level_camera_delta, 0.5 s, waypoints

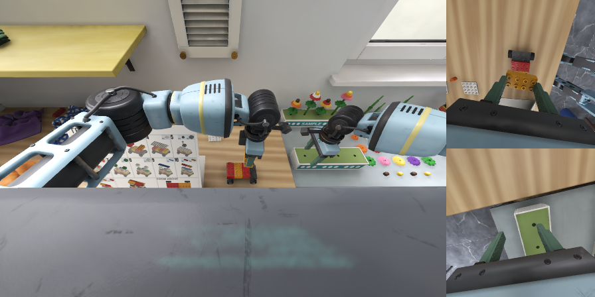R 369 539 318, -1 100 0, -1 0 100, 67. L 92 451 265, 0 100 0, -12 0 -99, 57. Base. Head 0 57. Camera 621, 0 84 55, 100 0 0

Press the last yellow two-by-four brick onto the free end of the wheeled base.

R500500500500500500500 L536578506501486499485 B500500500 E500499
